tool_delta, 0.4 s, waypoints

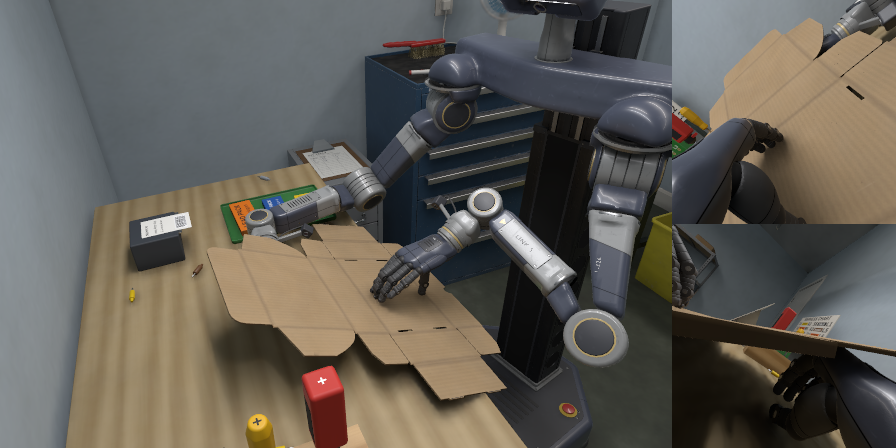R -136 656 727, 20 64 -74, 17 -76 -62, 10, tips 15 35 124, 21 60 126, 4 60 125, -12 60 122, -27 62 109. L 95 654 753, -35 93 -15, 85 38 37, 96, tips 15 12 123, 21 -106 124, 4 -107 125, -13 -107 122, -28 -104 102. Base. Camera 1480, -3 54 84, 100 6 0

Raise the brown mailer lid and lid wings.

R510510488499508493499t500500500i500500500m500500500r500501500l500500500 L498498518468499499492t503497501i500500500m499503501 B500500500
